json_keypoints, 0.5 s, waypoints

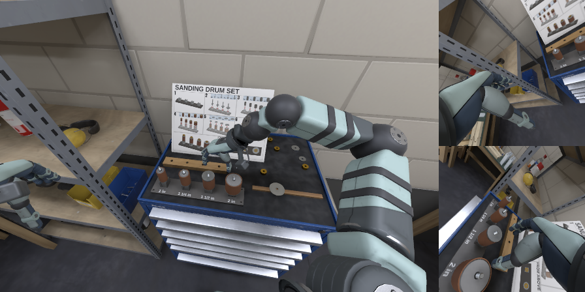R 452 -163 141, 0 1 -100, 74 67 1, 67, tips 13 -1 105, 20 79 106, 5 79 105, -8 34 55. L 399 199 272, 1 -1 -100, -100 0 -1, 81, tips 13 10 103, 18 -89 104, 3 -89 105, -11 -90 102. Base. Camera 130 -32 549, 67 -29 -68, -39 -92 0
{"right": {"points": [451.1, -163.9, 260.7, 419.4, -192.1, 140.3, 483.6, -133.5, 141.1], "thumb": [12.9, -0.7, 104.8], "index": [19.8, 78.7, 105.9], "middle": [5.3, 79.0, 105.3], "ring": [-8.2, 33.6, 54.8]}, "left": {"points": [397.5, 199.5, 392.4, 348.3, 198.6, 271.9, 448.9, 198.4, 272.9], "thumb": [12.6, 10.3, 103.3], "index": [17.7, -89.0, 104.3], "middle": [3.4, -89.5, 105.3], "ring": [-10.6, -90.1, 102.1]}, "base": [0.0, 0.0, 0.000]}

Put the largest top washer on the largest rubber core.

{"right": {"points": [394.0, -305.0, 212.2, 350.8, -315.8, 92.6, 435.8, -295.7, 91.9], "thumb": [13.0, -0.6, 104.9], "index": [19.8, 79.0, 105.9], "middle": [5.3, 79.2, 105.3], "ring": [-8.2, 33.6, 55.0]}, "left": {"points": [396.9, 198.4, 392.8, 347.8, 197.7, 272.3, 448.4, 197.4, 273.3]}, "base": [0.0, -0.1, 0.000]}
